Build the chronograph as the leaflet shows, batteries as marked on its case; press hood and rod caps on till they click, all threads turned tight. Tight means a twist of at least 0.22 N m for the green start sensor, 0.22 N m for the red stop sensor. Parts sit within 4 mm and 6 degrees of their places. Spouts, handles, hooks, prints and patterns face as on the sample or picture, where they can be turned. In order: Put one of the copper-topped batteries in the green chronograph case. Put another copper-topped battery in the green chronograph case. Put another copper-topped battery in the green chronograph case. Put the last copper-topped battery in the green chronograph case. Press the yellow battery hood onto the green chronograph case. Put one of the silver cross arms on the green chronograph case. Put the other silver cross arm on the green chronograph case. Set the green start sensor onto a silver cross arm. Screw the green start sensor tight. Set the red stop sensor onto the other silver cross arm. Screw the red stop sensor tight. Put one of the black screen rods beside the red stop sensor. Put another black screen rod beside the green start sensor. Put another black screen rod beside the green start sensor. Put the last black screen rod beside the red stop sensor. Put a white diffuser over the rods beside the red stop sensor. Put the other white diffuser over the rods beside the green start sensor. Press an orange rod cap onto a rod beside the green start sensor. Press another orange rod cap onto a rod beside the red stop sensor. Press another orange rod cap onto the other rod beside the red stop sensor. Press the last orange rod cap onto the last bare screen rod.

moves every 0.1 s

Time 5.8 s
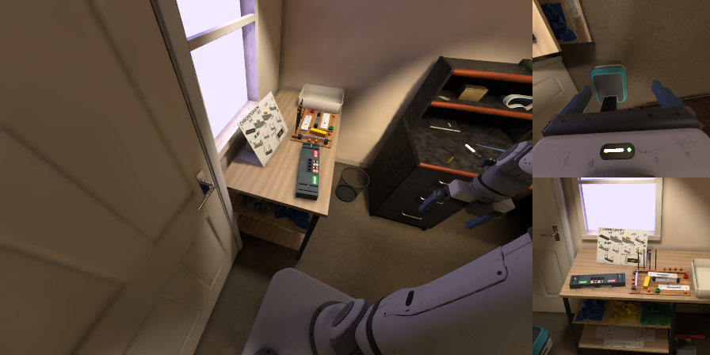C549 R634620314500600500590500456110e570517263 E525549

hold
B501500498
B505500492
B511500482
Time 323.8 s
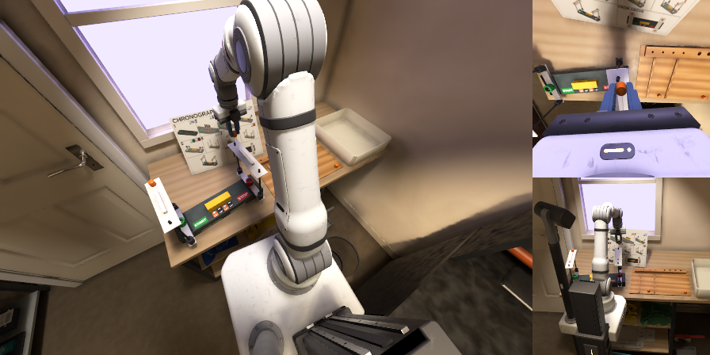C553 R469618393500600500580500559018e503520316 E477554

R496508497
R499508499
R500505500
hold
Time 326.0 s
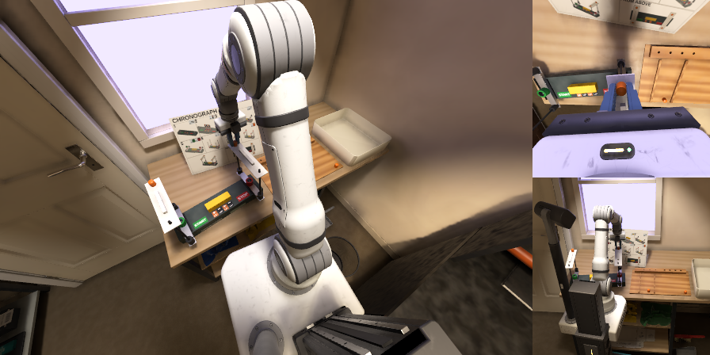C553 R468630391500600500581500559018e501522320 E477554

R500494500
hold
hold
hold
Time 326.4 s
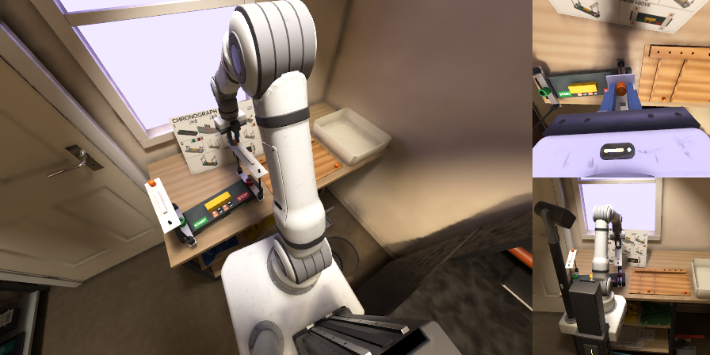C553 R468628391500600500581501559018e501522319 E477554

hold
R500503500
R500505500500500500511
R500504500
hold
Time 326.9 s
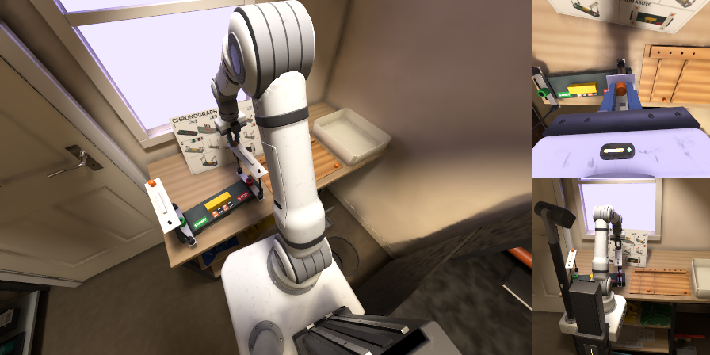C553 R468630391500600500581500559018e501522320 E477554

hold
hold
hold
R500498500
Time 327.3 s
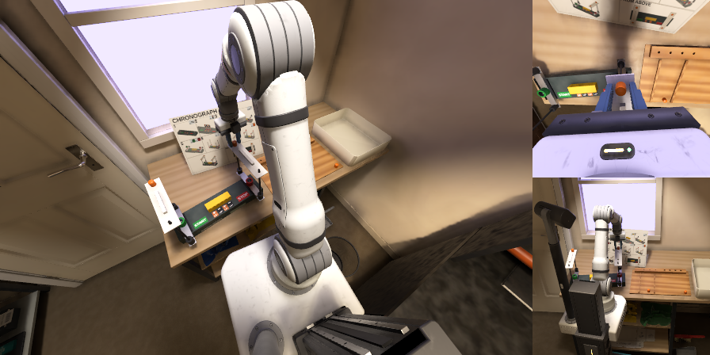C553 R468630391500600500581501559029e501522320 E477554

R500492500
R500484500500500500504
R502475499
R506472498
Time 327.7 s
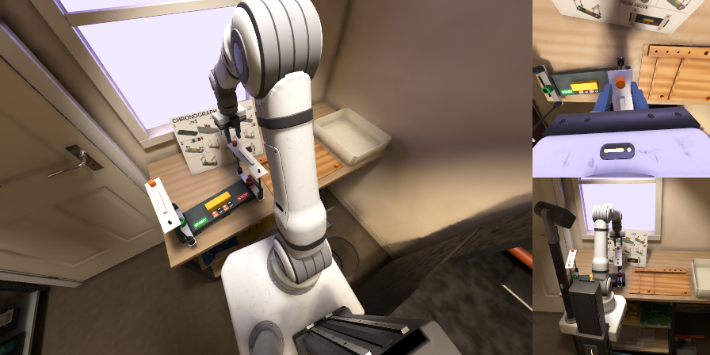C553 R468622391500600500581500559033e503521317 E477554

R518480497
R532491495500499500500
R544498493
R551500491
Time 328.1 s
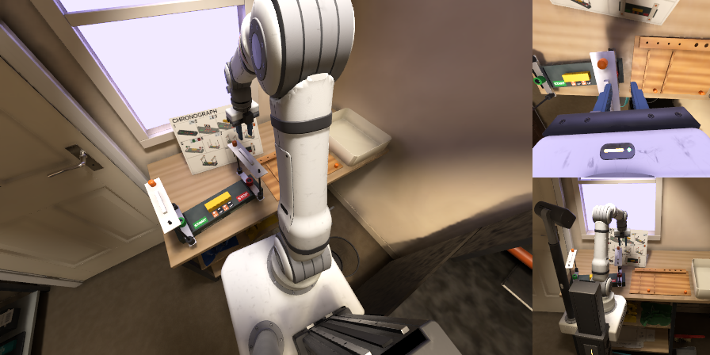C553 R483618389499600500580501560033e509517311 E477554

R554500490500499499500
R554501491
R552507491
R550515491
